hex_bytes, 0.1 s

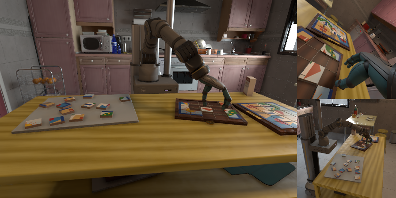R 245 211 544, 6 100 -2, 88 -6 -47, 51, tips 13 7 105, 18 71 106, 3 71 106. Base. Camera 1095, 1 33 94, 100 -2 0

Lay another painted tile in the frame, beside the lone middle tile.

7297007F881C7F09315D4800800800800800800800800800800800800
